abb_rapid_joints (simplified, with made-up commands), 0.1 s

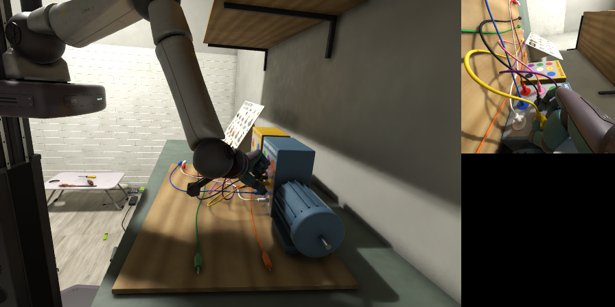R joints 17 77 -12 75 -82 -75 -18, 656 -50 909, 72 25 -65, -8 96 28, 9, tips 18 29 107, 18 63 109, 7 44 65, -10 42 58, -22 41 52. Torso joints 828. Base. Camera 557 -652 1154, 0 97 -26, 100 1 6
MoveAbsJ [16.7,76.6,-11.8,74.8,-82.3,-75.2,-17.6], v10, fine, tool0;
g_MoveTo 9.5;
Set_thumb [17.7,29.4,107.3];
Set_index [17.9,63.3,108.6];
Set_middle [6.6,44.3,65.0];
Set_ring [-10.3,41.7,57.6];
Set_little [-22.0,41.0,51.9];
Set_torso [828.1];
Set_base [0.0,0.0,0.0];

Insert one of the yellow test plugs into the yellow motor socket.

MoveAbsJ [17.3,75.9,-12.1,78.2,-82.3,-76.0,-20.3], v150, fine, tool0;
g_MoveTo 8.7;
Set_thumb [17.7,30.2,106.6];
Set_index [17.9,63.3,107.6];
Set_middle [6.6,44.3,71.0];
Set_ring [-10.3,40.7,60.6];
Set_little [-22.0,40.0,54.9];
Set_base [-0.1,0.0,0.0];
